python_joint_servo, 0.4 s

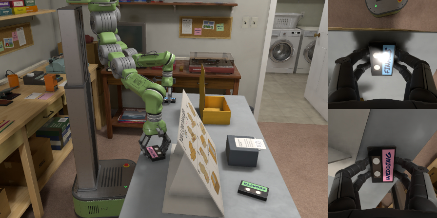R joints 66 27 41 22 35 -109 134, 306 -706 897, 0 -1 -100, -97 -26 0, 52, tips 19 -34 146, 18 34 146, -18 34 147, -18 -34 146. L joints -41 0 52 49 45 -127 -16, 428 -111 896, 0 0 -100, 22 98 0, 52, tips 19 33 146, 18 -35 146, -18 -35 146, -18 34 146. Torso joints 780. Base. Camera 234 -1693 1522, 10 91 -40, 99 -11 1
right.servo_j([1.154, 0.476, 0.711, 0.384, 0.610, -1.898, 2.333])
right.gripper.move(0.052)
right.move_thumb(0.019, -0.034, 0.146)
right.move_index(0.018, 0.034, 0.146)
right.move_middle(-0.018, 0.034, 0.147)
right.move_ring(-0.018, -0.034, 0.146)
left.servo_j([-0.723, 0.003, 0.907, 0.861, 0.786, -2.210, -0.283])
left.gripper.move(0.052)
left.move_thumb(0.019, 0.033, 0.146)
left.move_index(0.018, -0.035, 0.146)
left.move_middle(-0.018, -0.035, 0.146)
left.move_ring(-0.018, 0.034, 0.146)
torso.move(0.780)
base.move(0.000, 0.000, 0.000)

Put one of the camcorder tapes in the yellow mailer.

right.servo_j([1.155, 0.443, 0.792, 0.382, 0.644, -1.964, 2.366])
right.gripper.move(0.037)
right.move_thumb(0.019, -0.017, 0.142)
right.move_index(0.018, 0.008, 0.140)
right.move_middle(-0.018, 0.008, 0.140)
right.move_ring(-0.018, -0.009, 0.140)
left.servo_j([-0.722, -0.012, 0.965, 0.855, 0.824, -2.270, -0.246])
left.gripper.move(0.038)
left.move_thumb(0.019, 0.016, 0.142)
left.move_index(0.018, -0.010, 0.139)
left.move_middle(-0.018, -0.010, 0.140)
left.move_ring(-0.018, 0.009, 0.140)
